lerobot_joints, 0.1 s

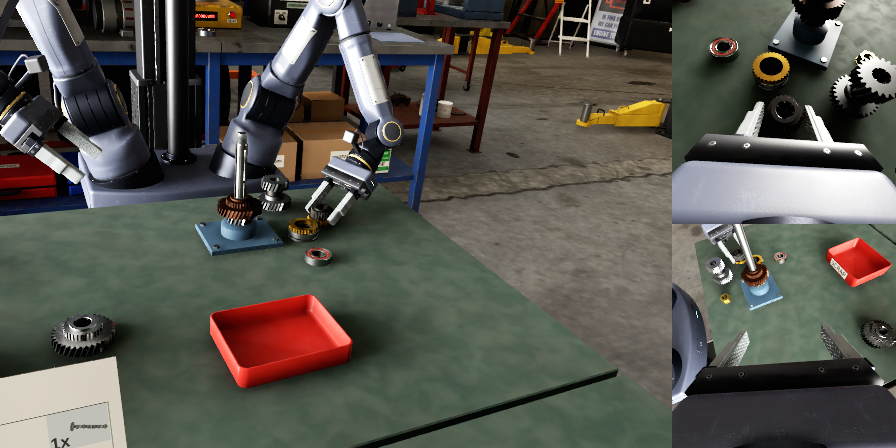R joints 9 11 -19 99 37 73 67, 443 -263 971, 26 72 -64, 94 -34 0, 105. L joints -7 30 -38 116 62 59 36, 429 191 821, 26 -72 -64, -94 -33 0, 56. Torso joints 402. Base. Camera 1486 -346 1362, -79 43 -43, 43 90 10
{"right_j1.pos": 8.9, "right_j2.pos": 11.1, "right_j3.pos": -19.2, "right_j4.pos": 98.9, "right_j5.pos": 37.4, "right_j6.pos": 73.1, "right_j7.pos": 67.1, "right_grip.pos": 95, "left_j1.pos": -6.5, "left_j2.pos": 29.9, "left_j3.pos": -37.8, "left_j4.pos": 116.0, "left_j5.pos": 62.3, "left_j6.pos": 59.2, "left_j7.pos": 35.9, "left_grip.pos": 51, "t1.pos": 401.8, "forward.pos": 0.0, "left.pos": 0.0, "turn_left.pos": 0.0}

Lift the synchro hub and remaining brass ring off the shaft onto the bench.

{"right_j1.pos": 8.9, "right_j2.pos": 11.1, "right_j3.pos": -19.2, "right_j4.pos": 98.9, "right_j5.pos": 37.4, "right_j6.pos": 73.2, "right_j7.pos": 67.1, "right_grip.pos": 95, "left_j1.pos": -5.8, "left_j2.pos": 30.8, "left_j3.pos": -37.4, "left_j4.pos": 116.0, "left_j5.pos": 63.0, "left_j6.pos": 59.1, "left_j7.pos": 34.7, "left_grip.pos": 43, "t1.pos": 401.8, "forward.pos": -0.1, "left.pos": -0.2, "turn_left.pos": 0.0}
